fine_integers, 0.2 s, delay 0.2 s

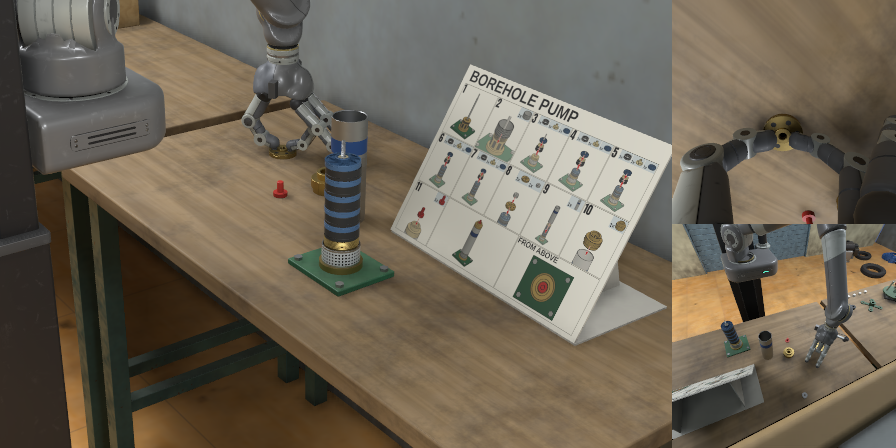R 587 258 14, 0 0 -100, 59 -80 0, 14, tips 0 -21 159, 30 125 157, 0 16 160, -30 125 157. Base. Camera -523 -1358 806, 55 71 -44, 80 -60 2
58697,25822,1399,29800,9810,-17,1390,0,-2095,15855,3035,12502,15674,0,1625,16035,-3034,12492,15658,0,0,0

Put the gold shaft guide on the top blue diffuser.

58699,25407,2774,29799,9811,-20,0,0,-1688,15517,3034,11372,16545,0,622,15595,-3034,11313,16577,-14,0,-3
